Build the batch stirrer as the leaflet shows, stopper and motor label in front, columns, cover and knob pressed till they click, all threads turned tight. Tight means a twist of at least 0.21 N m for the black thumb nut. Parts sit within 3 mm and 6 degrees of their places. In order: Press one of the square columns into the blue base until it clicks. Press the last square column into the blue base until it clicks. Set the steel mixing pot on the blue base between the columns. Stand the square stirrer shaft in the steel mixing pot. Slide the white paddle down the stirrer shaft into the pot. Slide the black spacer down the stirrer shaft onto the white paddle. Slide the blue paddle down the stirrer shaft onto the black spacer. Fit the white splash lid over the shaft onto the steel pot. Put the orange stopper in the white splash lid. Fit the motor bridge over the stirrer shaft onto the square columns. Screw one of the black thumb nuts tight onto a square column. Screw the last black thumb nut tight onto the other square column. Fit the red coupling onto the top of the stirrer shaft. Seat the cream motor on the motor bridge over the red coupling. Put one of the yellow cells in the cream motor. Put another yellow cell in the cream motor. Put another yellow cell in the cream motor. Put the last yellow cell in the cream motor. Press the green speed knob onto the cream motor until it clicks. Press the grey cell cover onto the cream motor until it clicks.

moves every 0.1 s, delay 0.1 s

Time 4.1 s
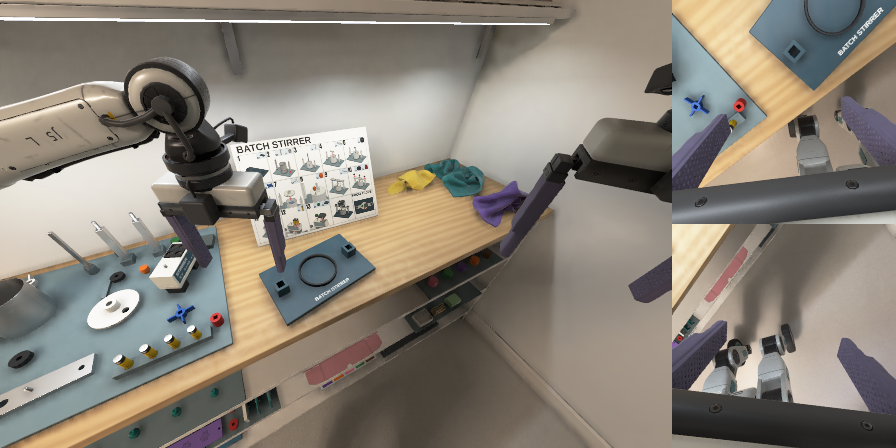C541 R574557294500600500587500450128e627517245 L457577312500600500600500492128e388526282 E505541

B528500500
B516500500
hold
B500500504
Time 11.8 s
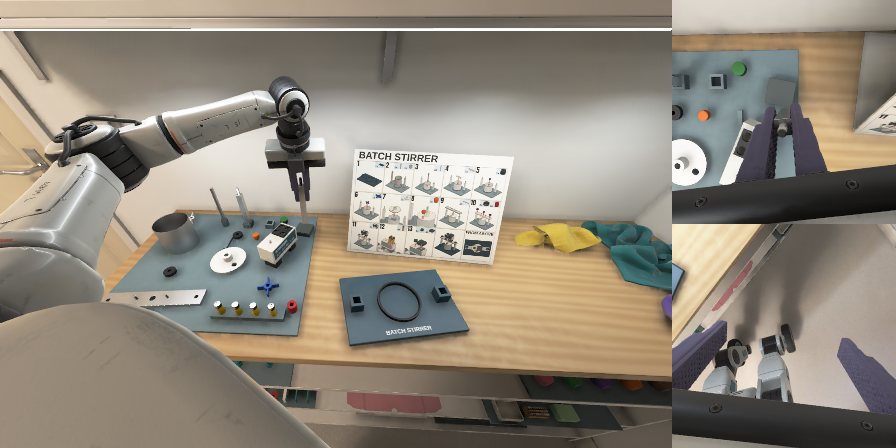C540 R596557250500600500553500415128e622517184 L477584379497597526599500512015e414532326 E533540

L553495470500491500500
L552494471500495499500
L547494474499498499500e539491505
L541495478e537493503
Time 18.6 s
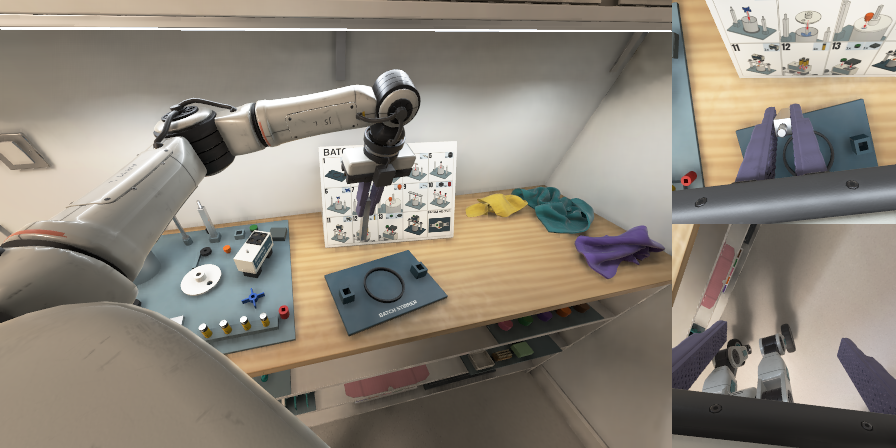C540 R596557250500600500553500415128e622517184 L516580358494597525597500525015e446528332 E533540

hold
hold
hold
L509501497
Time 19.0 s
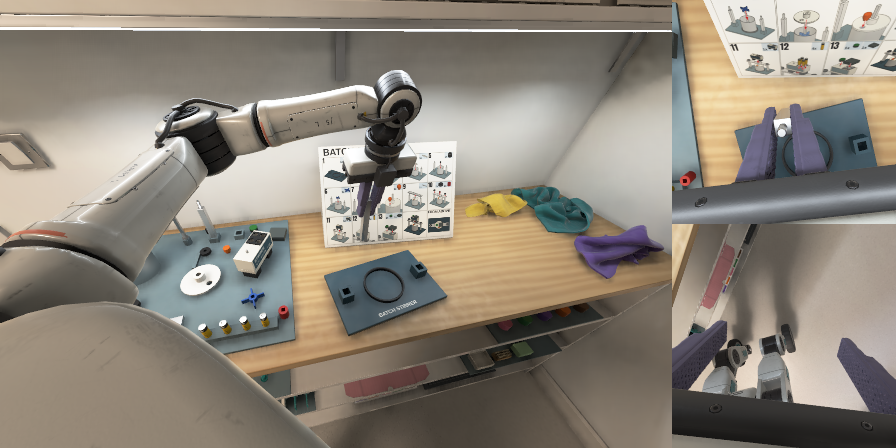C540 R597557250500600500553500415128e622517184 L516580358494597525597500525015e447528332 E533540

L520504492
L533507487500499500500
L542509484500497500500
L548511482500495500500
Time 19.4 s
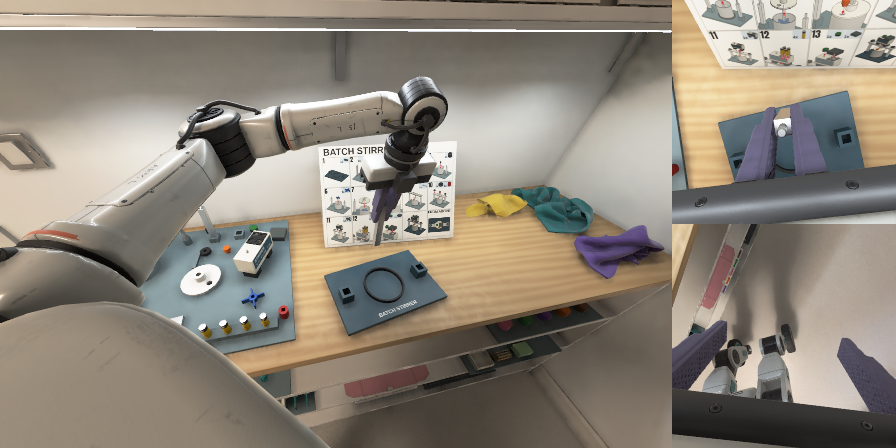C540 R597557250500600500553500415128e622517184 L527582354493597525596500526015e455528332 E533540

L550512481501494500500
L546511483501495499500
L538511487501496499500
L526511492
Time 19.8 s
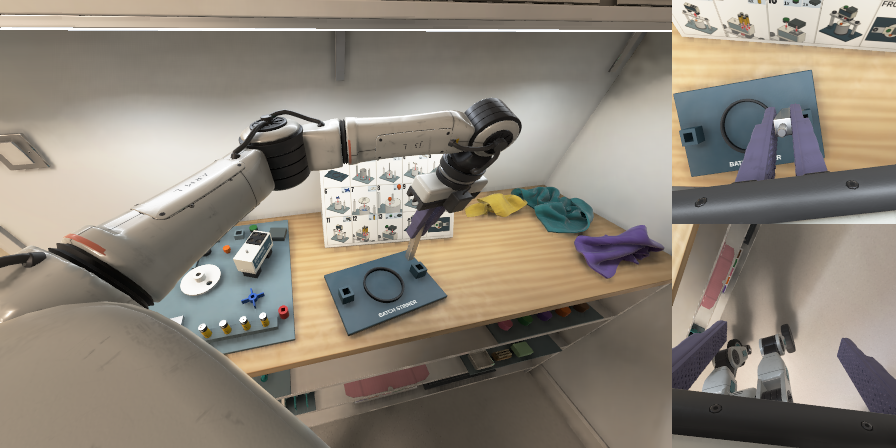C540 R596557250500600500553500415128e621517184 L547588346490597524594501534015e477529326 E533540

L516511496500499499500
L507506499
L502501500
hold
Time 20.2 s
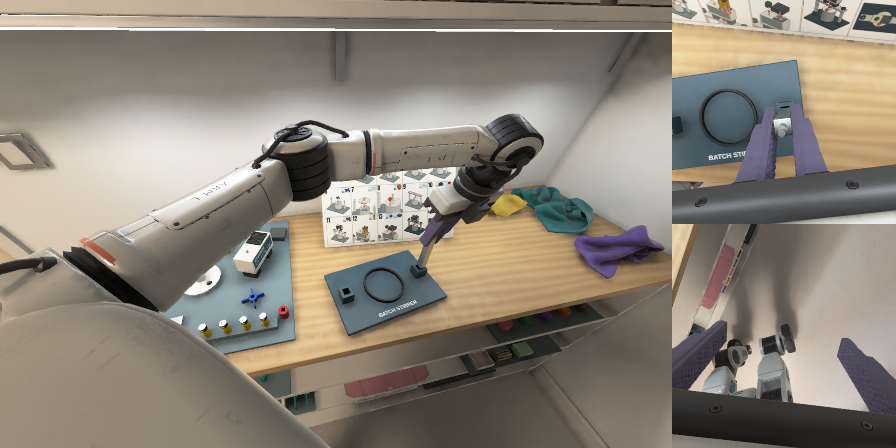C540 R596557250500600500553500415128e622517184 L553591345490597524593500536015e485531321 E533540

hold
L499500500
L498500500501500500500
L499502500
L500504500
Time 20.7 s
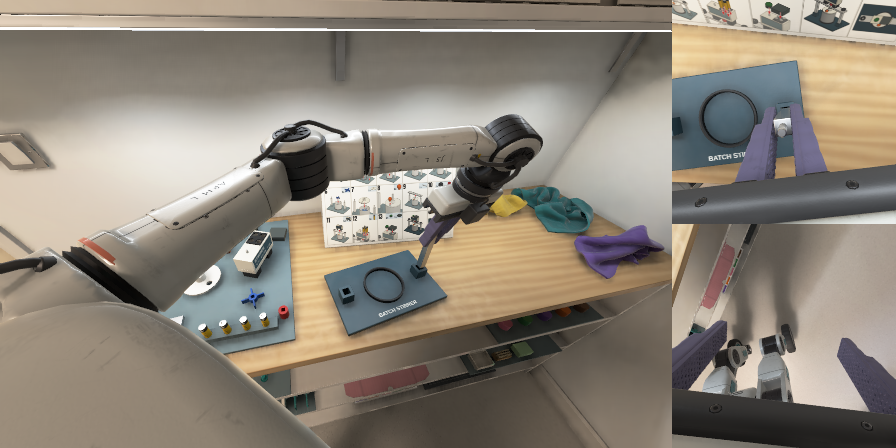C540 R597557250500600500553500415128e622517184 L553591345491596525593500536015e485531322 E533540

L500505500
L500505500
L500505500
L500505500
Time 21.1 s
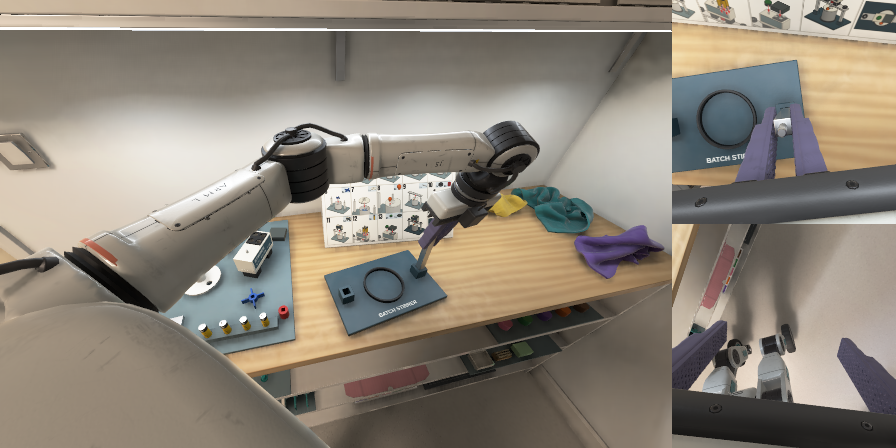C540 R597557250500600500553500415128e622517184 L553594345491596525593500536015e485532322 E533540

L500506500
L500506500
L500505500
L500505500
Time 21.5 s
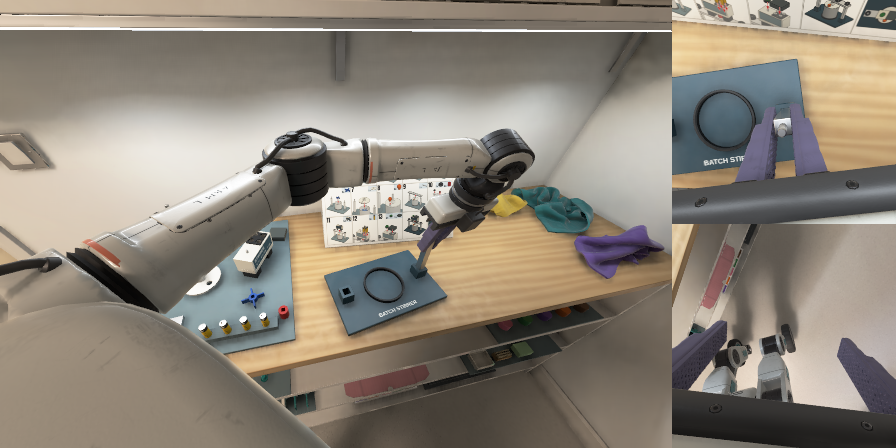C540 R597557250500600500553500415128e622517184 L553596345491596525593500536015e484534322 E533540

L500505500
L500505500
L500505500
L500505500
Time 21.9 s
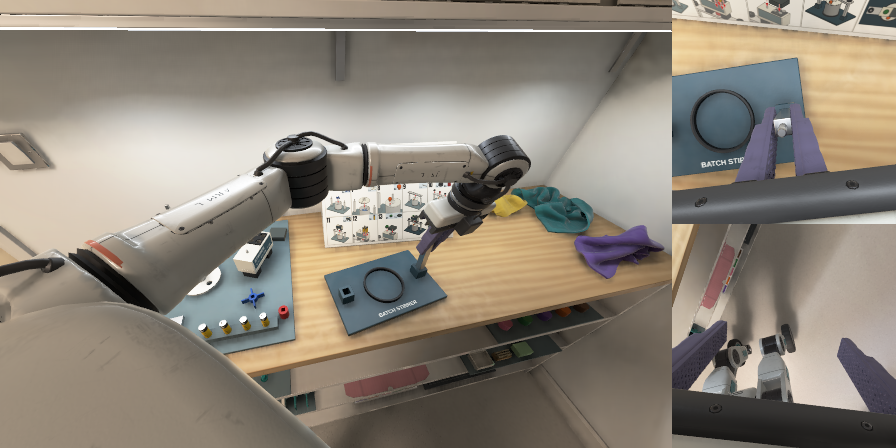C540 R597557250500600500553500415128e622517184 L553599345491596525593500536015e484535322 E533540

L500505500
L500505500
L500506500
L500509500
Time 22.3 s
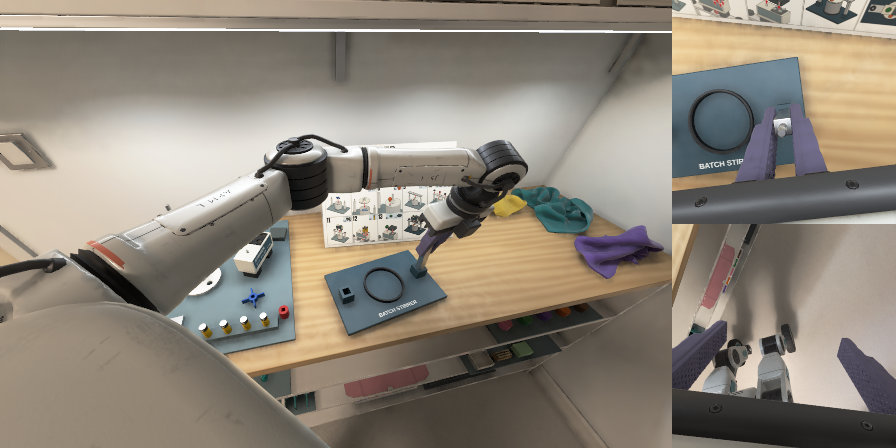C540 R597557250500600500553500415128e622517185 L553600345491596525593500536015e485536322 E533540

L500511500
L500513500
L500515499
L501501500
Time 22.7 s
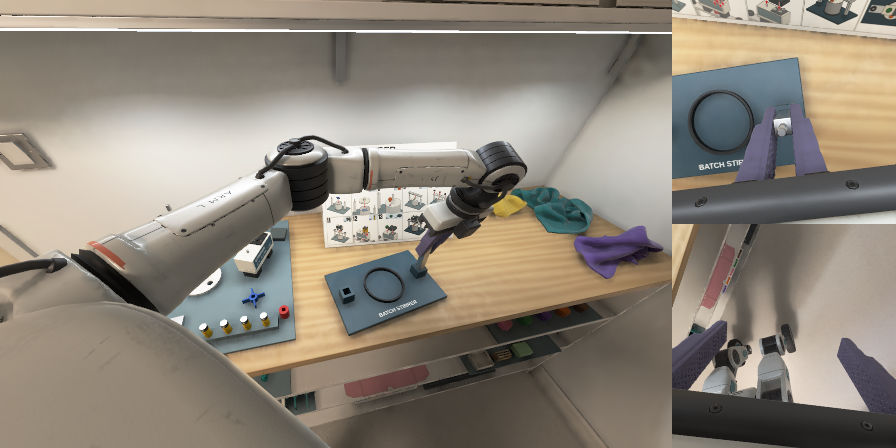C540 R597557250500600500553500415128e622517185 L553600345491596525593500536016e485536322 E533540

hold
hold
hold
hold
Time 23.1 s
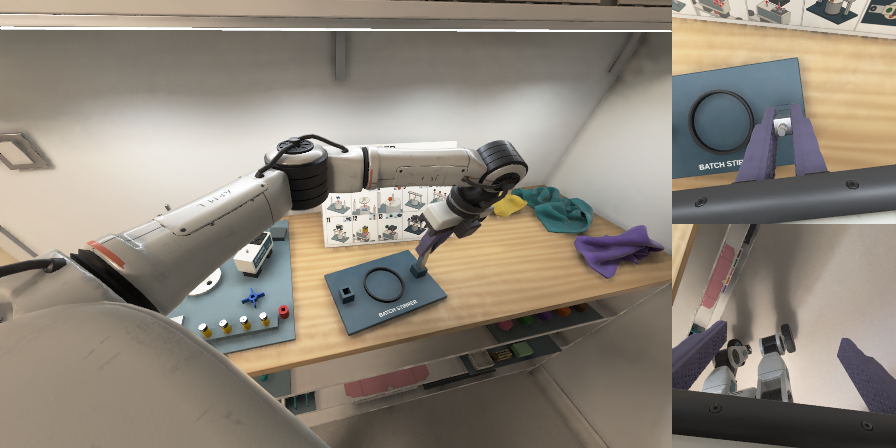C540 R597557250500600500553500415128e622517184 L553600345490596525593500536015e485536322 E533540

hold
L500500500
hold
hold
hold
L500500500500500500514
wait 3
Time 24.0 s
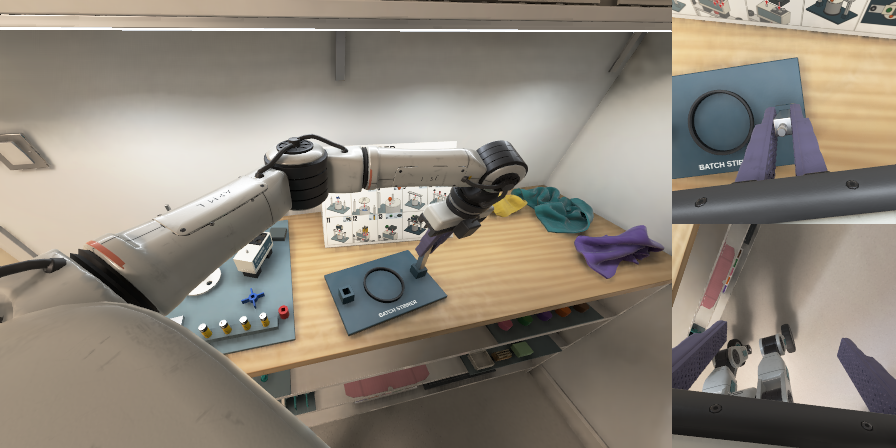C540 R597557250500600500553500415128e622517184 L553600345490596525593500536016e484536322 E533540

hold
hold
L499500504
L495499513
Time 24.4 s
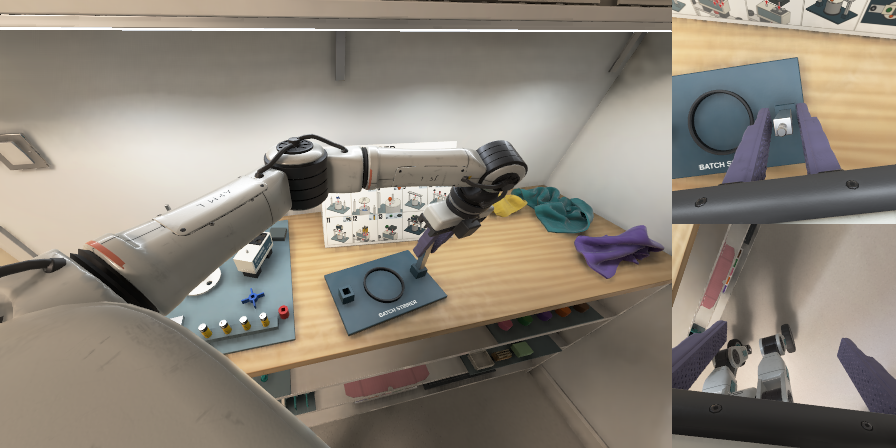C540 R597557250500600500553500415128e622517184 L553600345491596525593500536029e484536322 E533540

L490497522
L485496527
L477495526
L461493521
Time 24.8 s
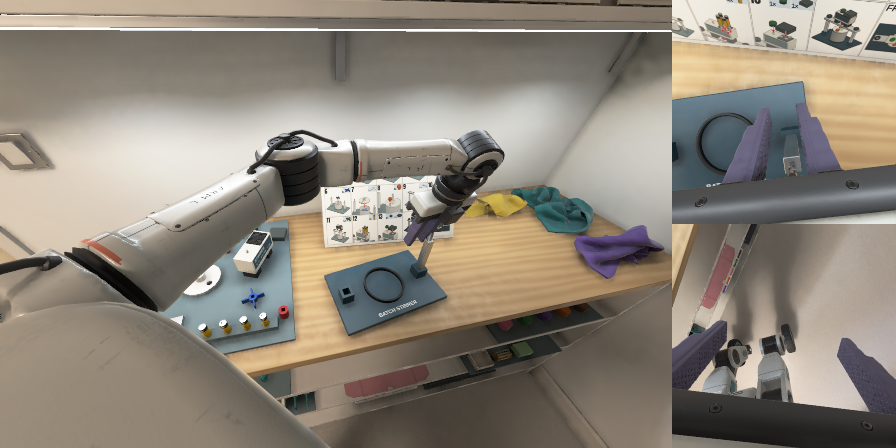C540 R597557250500600500553500415128e622517184 L547599355490596525593500536029e481535324 E533540

L446490515
L438489510
L435490508
L434491508499501500500
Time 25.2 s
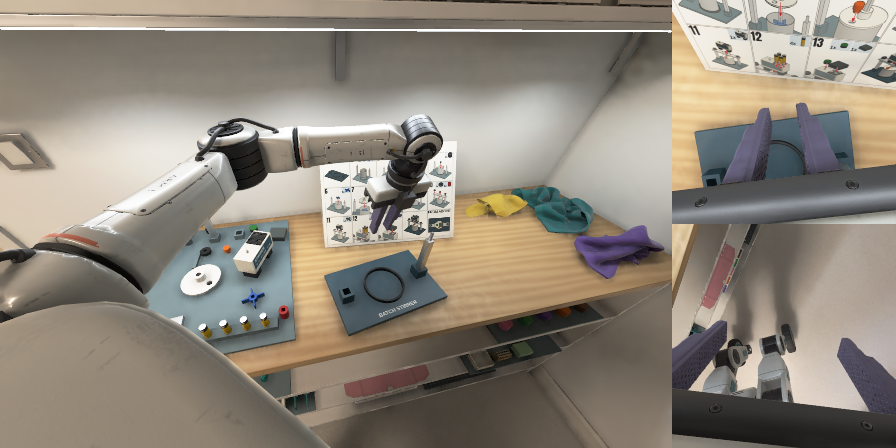C540 R597557250500600500553500415128e622517184 L523595361491596526593499535029e459533331 E533540

L434492508499502501500
L434493508499502501500
L435492509499502501500
L435491509499502501500
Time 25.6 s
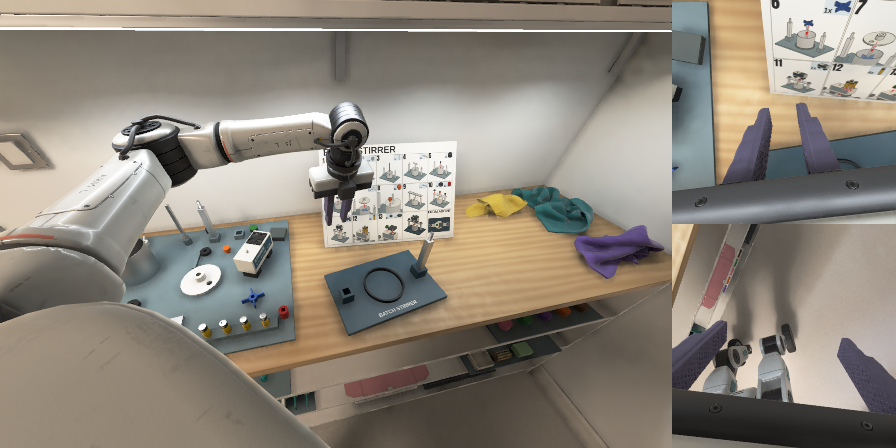C540 R597557250500600500553500415128e622517184 L494591365492596526595499533029e430532331 E533540

L435490508499503501500
L435490508499503501500
L435490508500503500500
L435490508500502500500
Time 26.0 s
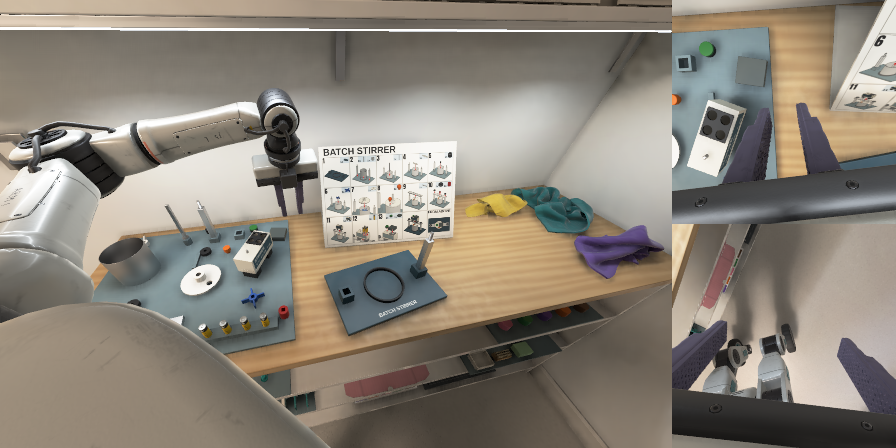C540 R597557250500600500553500415128e622517184 L465587369493596525596499528029e405532322 E533540

L434490508499502501500
L435490509499503501500
L435491510500503501500
L435493510500502501500
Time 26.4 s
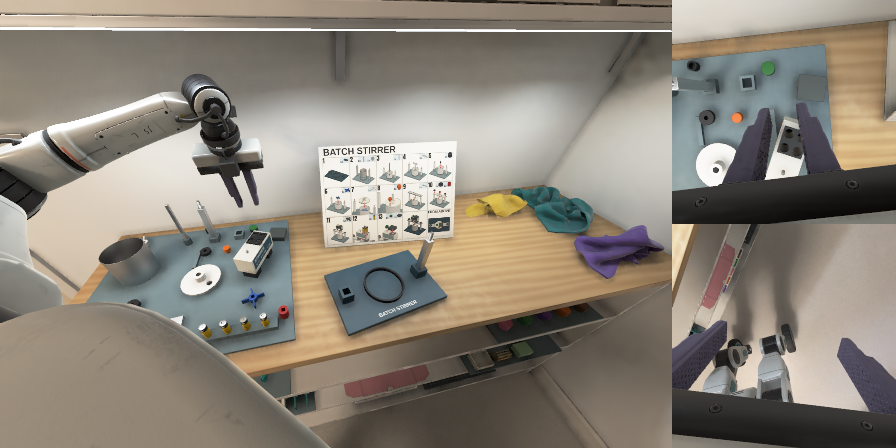C540 R597557250500600500553500415128e622517184 L436582372495597525597499524029e387534307 E533540

L437496510500502501500
L442499510500502501500
L451501509
L464502506
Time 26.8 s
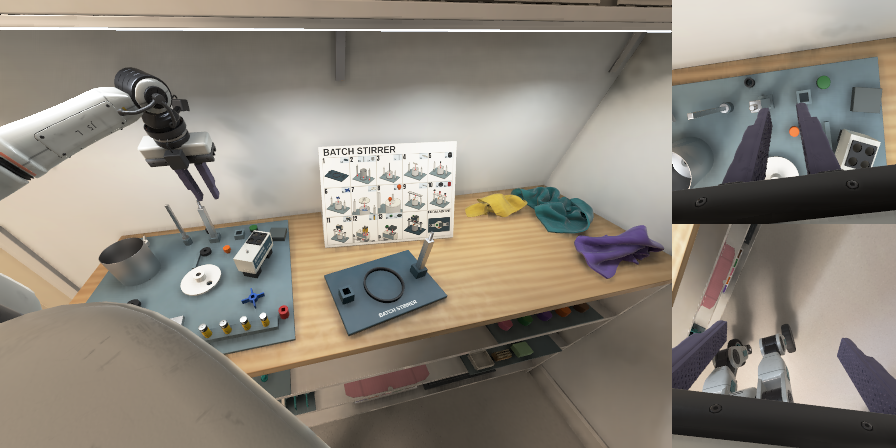C540 R597557250500600500553500415128e622517184 L409581377495597525598499521029e379534296 E533540

L478502504
L491501502
hold
hold
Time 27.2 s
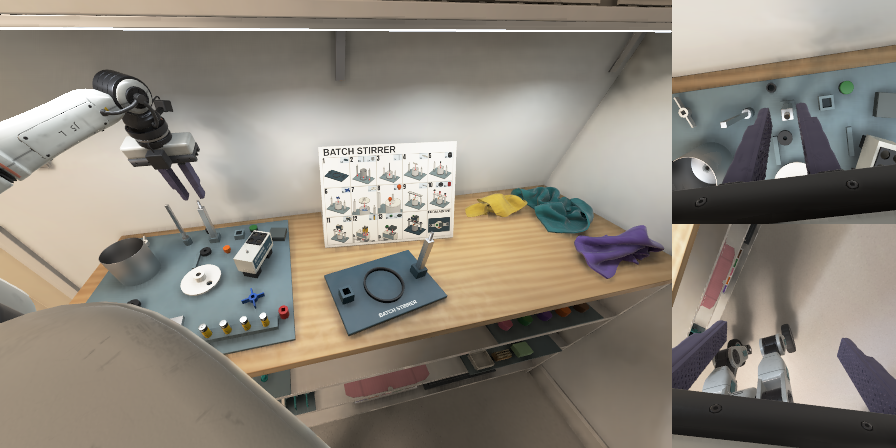C540 R597557250500600500553500415128e622517184 L401581378495597525598500521029e377535293 E533540

L501510502
L502522503e499503500
L501533502e498504498
L501538501e497502496
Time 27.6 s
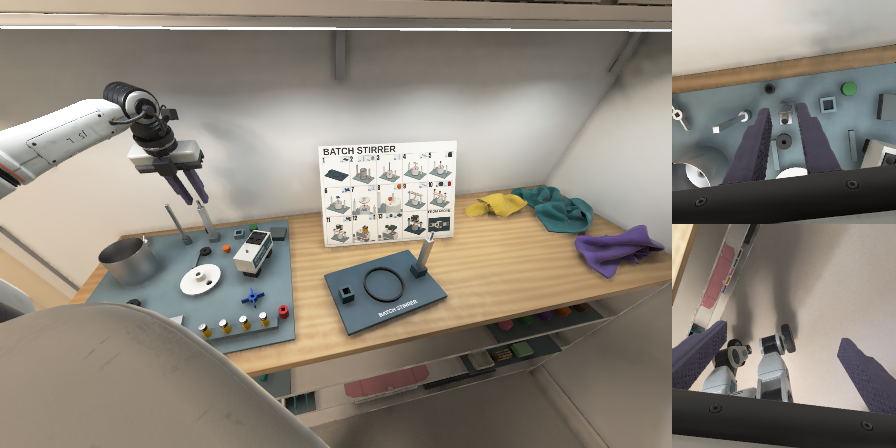C540 R596557250500600500553500415128e622517184 L401587379495597525598500521029e377534293 E533540

L500534500e497500497
L500525500e498500498
L500513500e498500499
L500504500e500500499
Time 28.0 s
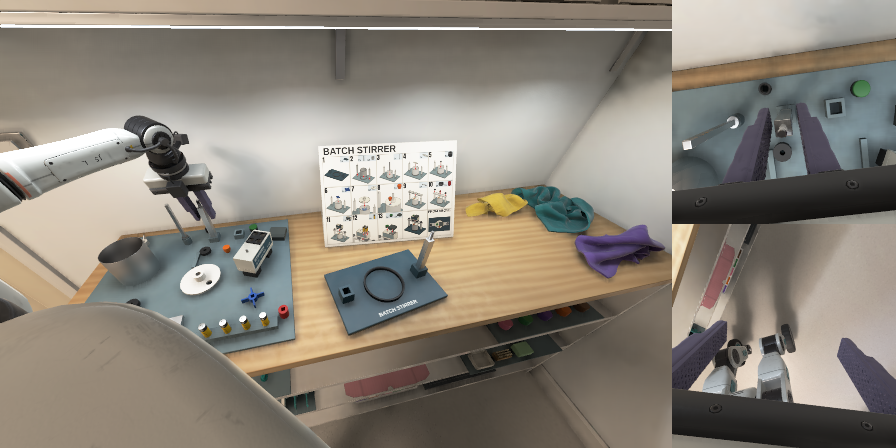C540 R597557250500600500553500415128e622517184 L401601379494597525598500521029e377535292 E533540

Le499500499
hold
L500500500500500500470
hold
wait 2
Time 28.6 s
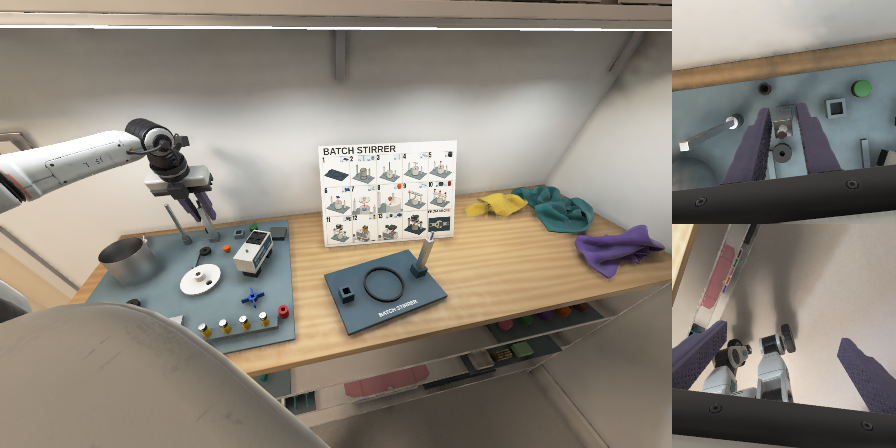C540 R597557250500600500553500415128e622517184 L401601379495597525598500521022e377535292 E533540

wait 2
L500498500
L500489500
L501480499
L506475496
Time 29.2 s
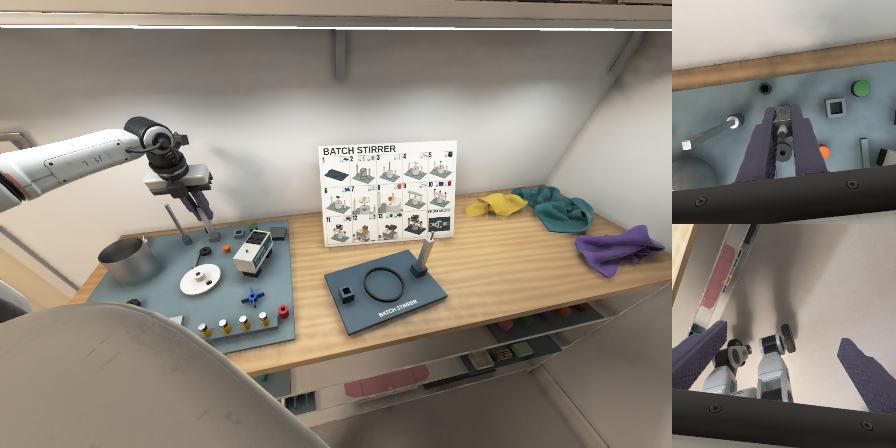C540 R597557250500600500553500415128e622517184 L401599379495597525598500521015e377535292 E533540

L513473491
L527473481500503500500
L540475473500507500500
L549477469500514500500
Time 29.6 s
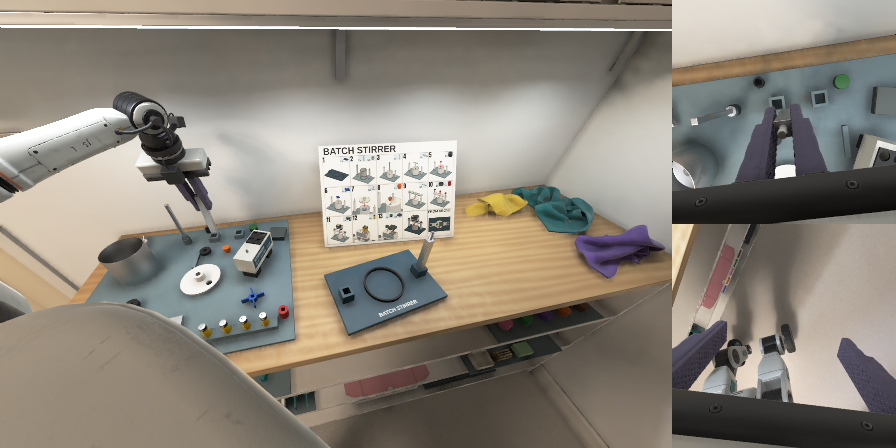C540 R597557250500600500553500415128e622517184 L408588374495596526598500519015e376535291 E533540

L554479468499522500500
L557481469499527500500
L559484471499530499500
L560490471499530499500
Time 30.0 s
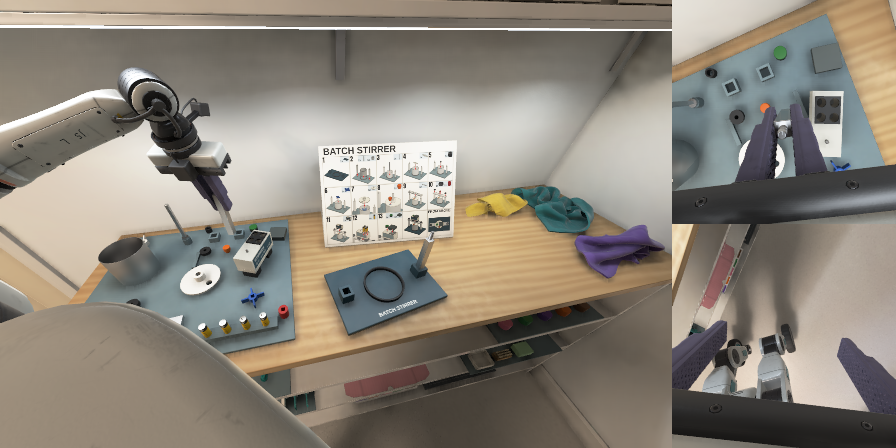C540 R597557250500600500553500415128e622517184 L431578361502596527599501489015e377534293 E533540

L561497471499530500500
L561506472499530500500
Re500500499 L561511472499529499500e519495524
L560513471500529499500e522493525
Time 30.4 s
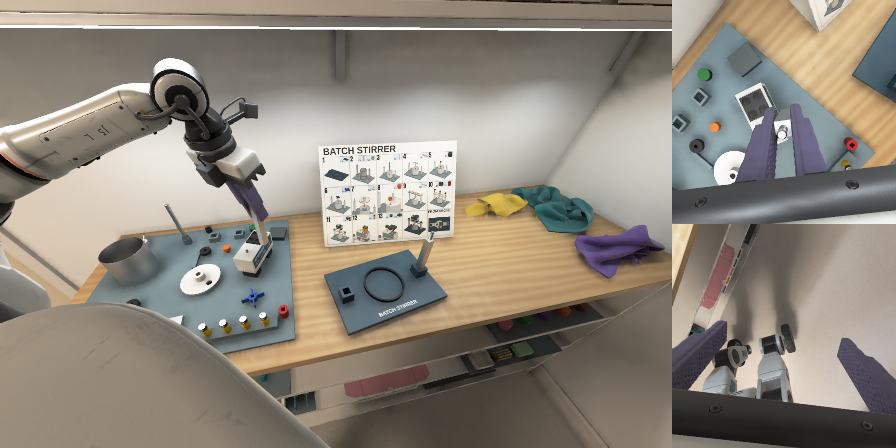C540 R597557250500600500553500415128e622517184 L457577348513597522584501446015e384534303 E533540

L559512471500530499500
L559514470499529499500
L559514472499526499500
L554515475500519499500
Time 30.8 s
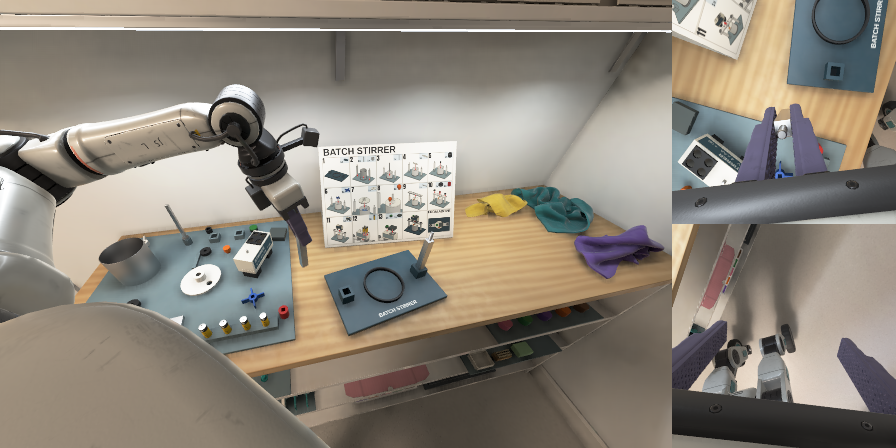C540 R597557250500600500553500415128e622517184 L484583335522597514553500415015e396532315 E533540

L546516480500511499500e537498522
L533515486e529499515
L520512492
L509508496
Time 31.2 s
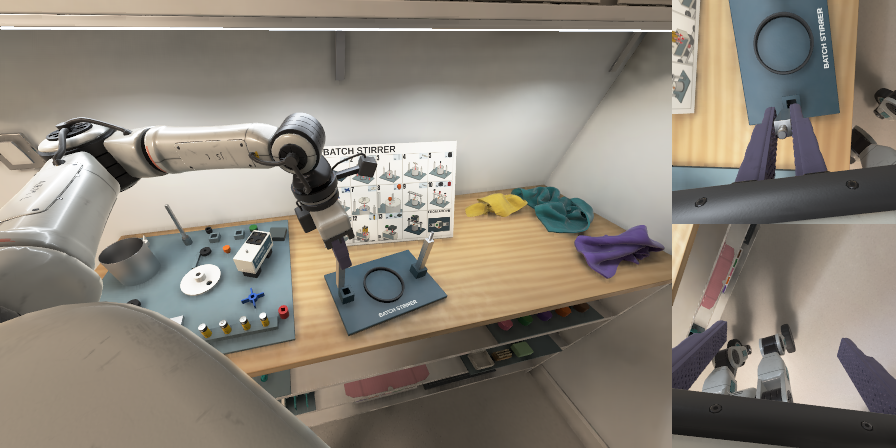C540 R596557250500600500553500415128e622517184 L503590326524597509536500407015e413531326 E533540

hold
hold
L500499501
hold
hold
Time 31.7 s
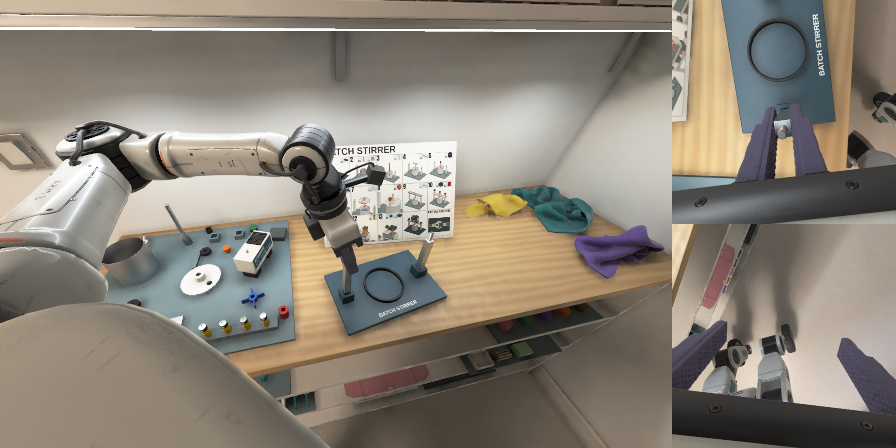C540 R597557250500600500553500415128e622517184 L506592325525597509536500407015e415532327 E533540

L500500501
L500503501
L500505500
L500505500
L500505500
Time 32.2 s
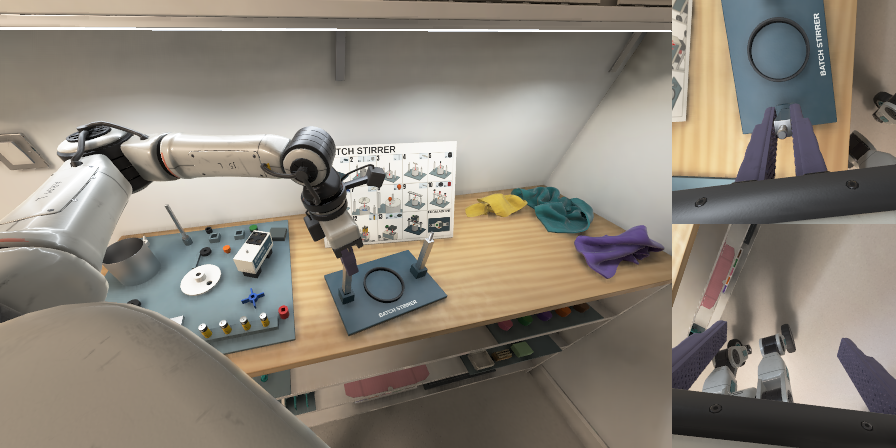C540 R597557250500600500553500415128e622517184 L506593325524597509536500407015e415533327 E533540

L500505500
L500506500
L500506500
L500505500
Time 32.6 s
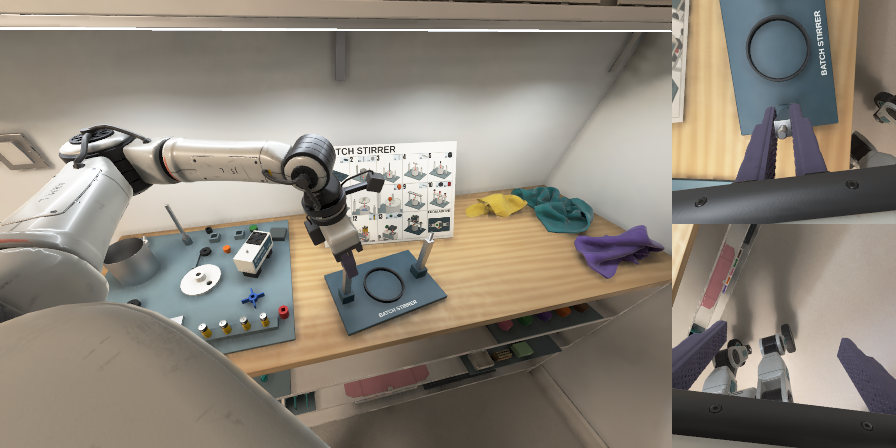C540 R597557250500600500553500415128e622517184 L506596325525597509536500407015e415534327 E533540

L500505500
L500505500
L500506500
L500506500
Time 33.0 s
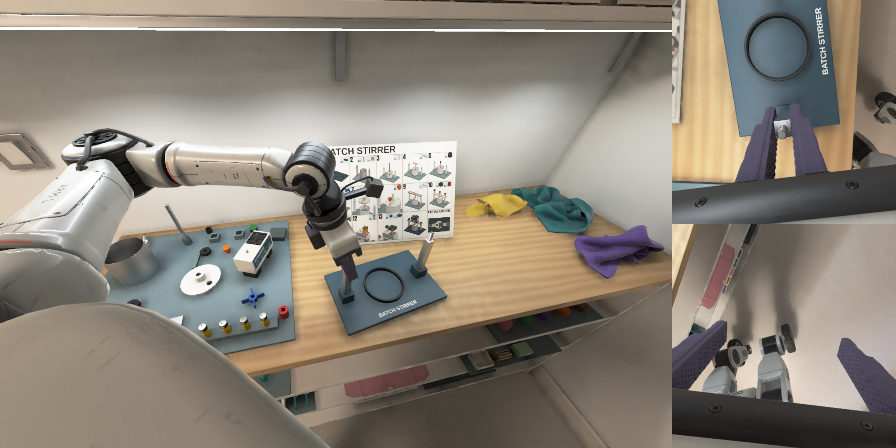C540 R597557250500600500553500415128e622517184 L506598325525597509536500407015e415535327 E533540

L500505500
L500505500
L500505500
L500507500
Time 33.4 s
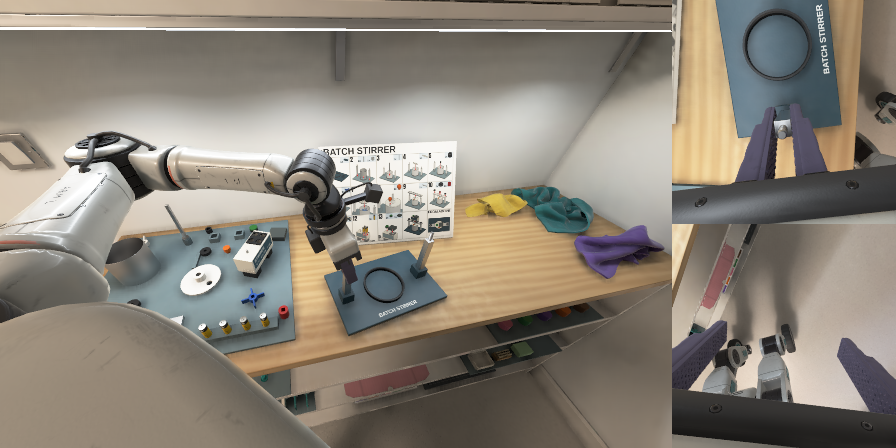C540 R597557250500600500553500415128e622517184 L506600326525597509536500407015e415536327 E533540

L500510500
L500512500
L500500501
hold
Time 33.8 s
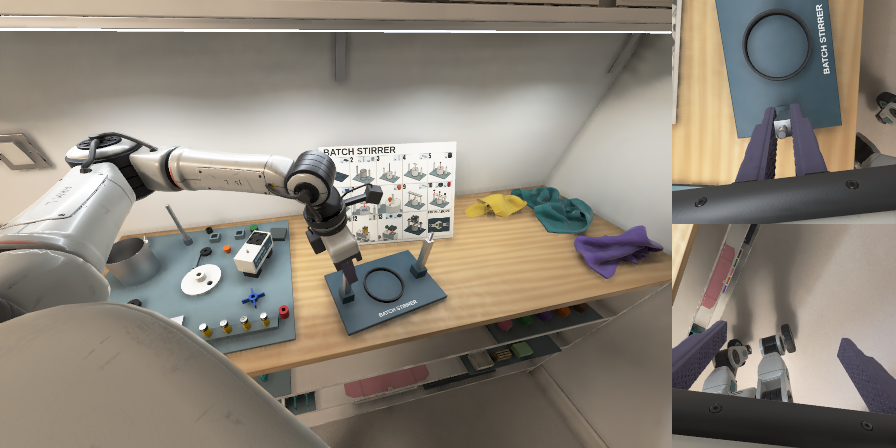C540 R597557250500600500553500415128e622518185 L506601326525596510536500407016e415536327 E533540

hold
hold
hold
hold
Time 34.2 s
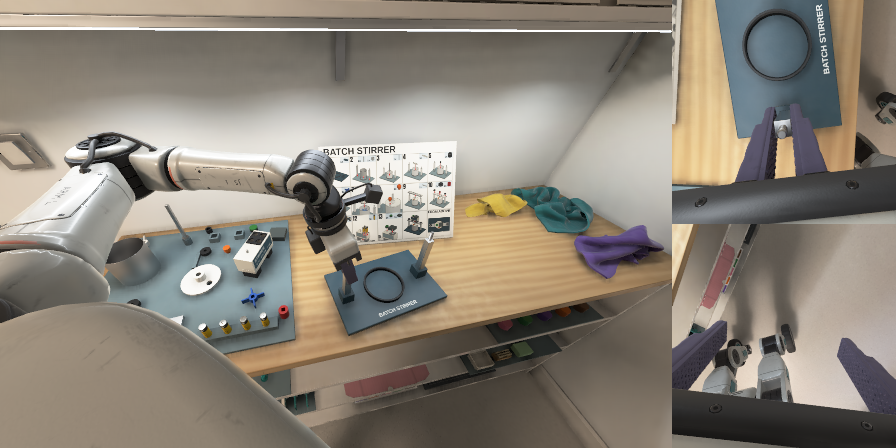C540 R597557250500600500553500415128e622517184 L506600326525596509536500407015e415536327 E533540

L500501500500500500540
L499501500500500500540
L499501500500500500540
L500501500500500500540
L500500500500501500540
L500500500500501500540
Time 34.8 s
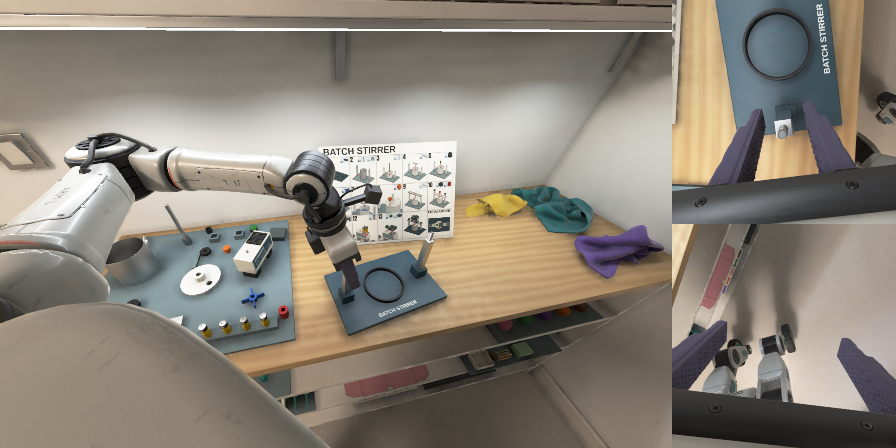C540 R597557250500600500553500415128e622517184 L506601325525596509536500407055e415536326 E533540

L500500500500500500540
L500500500500499500540
L500500500500500500536
hold
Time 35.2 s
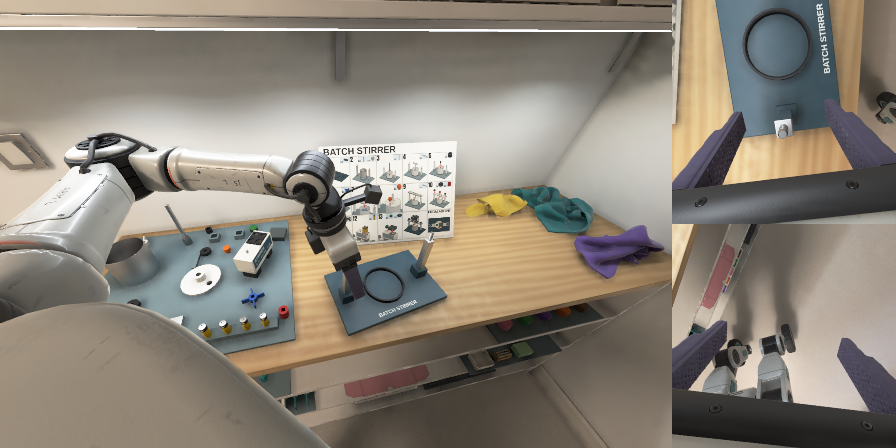C540 R597557250500600500553500415128e622517184 L506601326525596509536500407102e415536326 E533540

L499500500
L490499501
L477497503
L459495505500495500500
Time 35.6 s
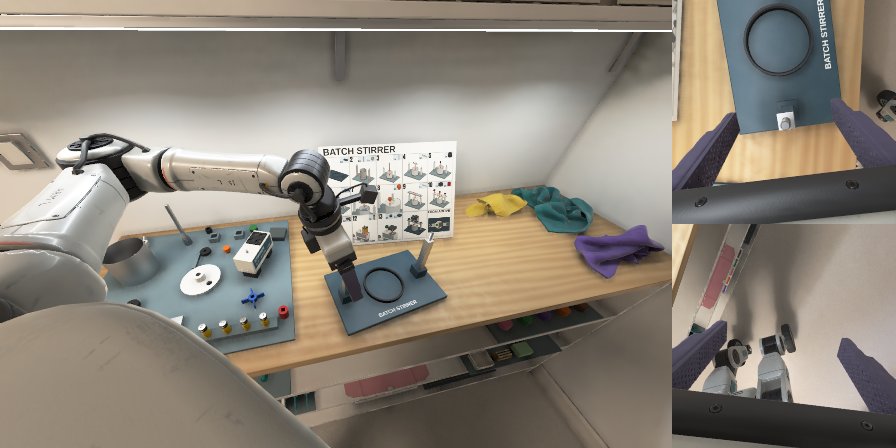C540 R596557250500600500553500415128e621517184 L503600326525596509535500406106e412536326 E533540

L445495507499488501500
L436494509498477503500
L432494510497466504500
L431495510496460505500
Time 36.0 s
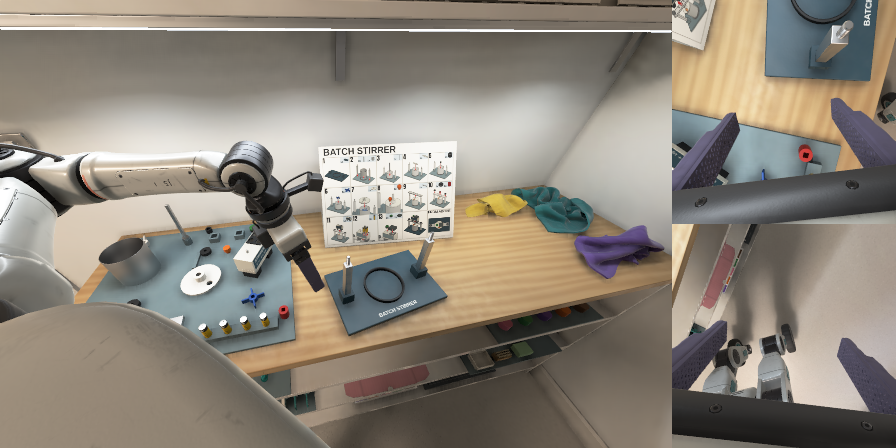C540 R597557250500600500553500415128e622517184 L478598329520597513558499419106e393535312 E533540

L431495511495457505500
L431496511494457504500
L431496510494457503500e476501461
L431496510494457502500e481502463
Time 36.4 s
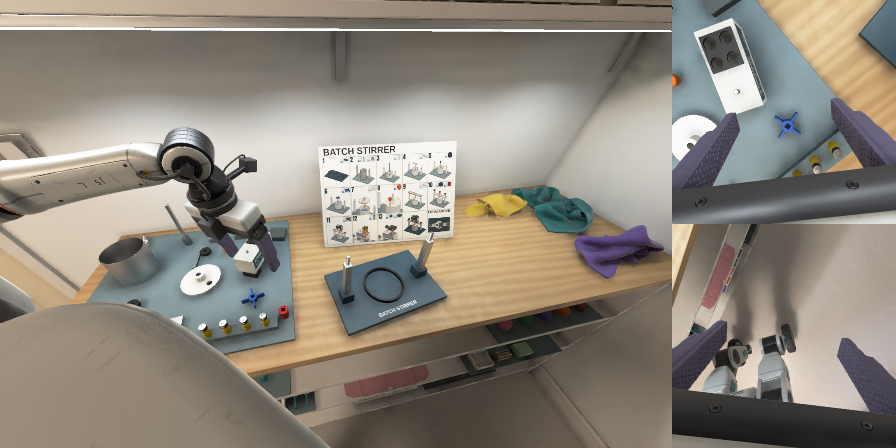C540 R597557250500600500553500415128e622517184 L447595334505599514596499471106e378535294 E533540

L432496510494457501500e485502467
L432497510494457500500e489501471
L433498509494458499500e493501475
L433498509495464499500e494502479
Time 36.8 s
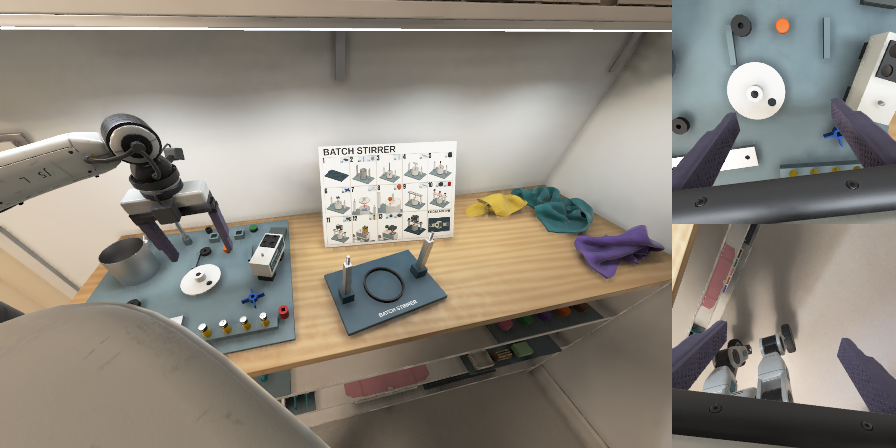C540 R597557250500600500553500415128e622517184 L417594338499600505593499536106e371535278 E533540

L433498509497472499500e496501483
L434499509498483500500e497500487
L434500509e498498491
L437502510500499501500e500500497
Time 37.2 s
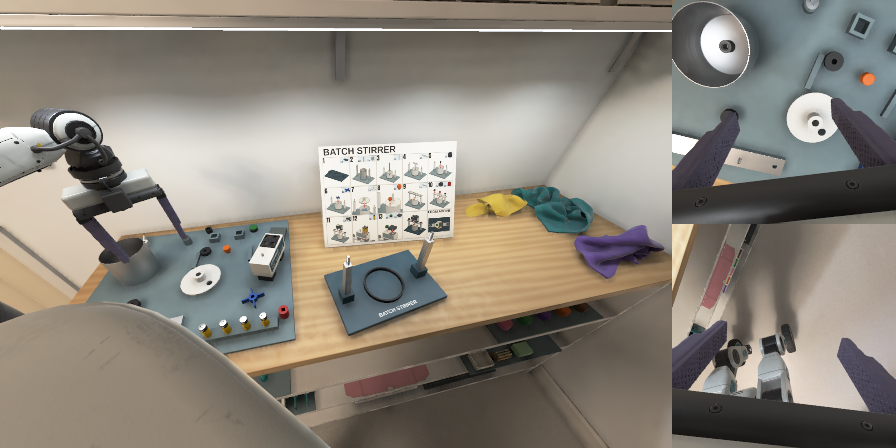C540 R597557250500600500553500415128e622517184 L387593341501600499575500566106e369536270 E533540

L443504510e500500501
L458507508e501499503
L473510506e501499504
L486508504e501500502
